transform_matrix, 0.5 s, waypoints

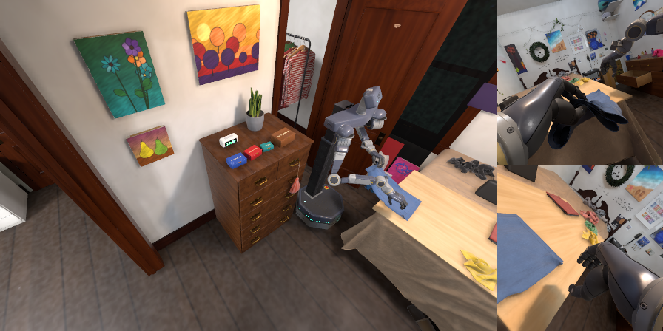R 585 -94 139, 28 12 -95, 88 37 31, 50, tips 15 14 124, 21 79 125, 4 79 125, -12 80 122, -27 82 109. L 289 130 161, 54 -45 -72, -79 3 -61, 0, tips 17 -43 122, 27 -57 126, 3 -58 125, -13 -52 122, -28 -54 109. Base. Camera 694 -1477 1380, -59 41 -69, 57 82 0
right matrix: -0.393 0.876 0.281 0.585 0.919 0.374 0.122 -0.094 0.002 0.306 -0.952 0.139; gripper: 0.050; thumb: 0.015 0.014 0.124; index: 0.021 0.079 0.125; middle: 0.004 0.079 0.125; ring: -0.012 0.080 0.122; little: -0.027 0.082 0.109
left matrix: -0.296 -0.791 0.535 0.289 -0.895 0.033 -0.445 0.130 0.335 -0.610 -0.718 0.161; gripper: 0.000; thumb: 0.017 -0.043 0.122; index: 0.027 -0.057 0.126; middle: 0.003 -0.058 0.125; ring: -0.013 -0.052 0.122; little: -0.028 -0.054 0.109
base: 0.000 0.000 0.000

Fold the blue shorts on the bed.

right matrix: -0.393 0.875 0.281 0.585 0.919 0.374 0.122 -0.094 0.001 0.307 -0.952 0.139
left matrix: -0.371 -0.704 0.606 0.267 -0.849 -0.006 -0.528 0.136 0.375 -0.711 -0.595 0.159; thumb: 0.019 -0.072 0.107; index: 0.020 -0.037 0.117; middle: 0.004 -0.049 0.121; little: -0.028 -0.055 0.109
